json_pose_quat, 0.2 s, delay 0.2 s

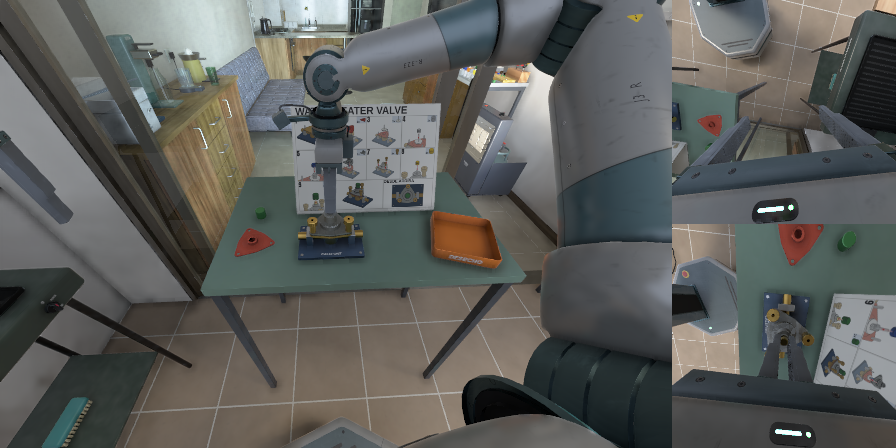R 541 -185 126, 0 0 -100, 93 -37 0, 13. L 542 315 236, 0 0 -100, 0 100 0, 128. Camera 132 -31 468, 68 -28 -68, -38 -93 0
{"right": {"position": [0.541, -0.185, 0.126], "rotation": [0.001, -0.828, -0.560, 0.001], "gripper": 0.013}, "left": {"position": [0.542, 0.315, 0.236], "rotation": [0.001, 0.000, -1.000, 0.000], "gripper": 0.128}}

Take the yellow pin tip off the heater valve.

{"right": {"position": [0.540, -0.140, 0.135], "rotation": [-0.001, -0.868, -0.497, 0.000], "gripper": 0.000}, "left": {"rotation": [0.001, 0.000, -1.000, -0.001]}}
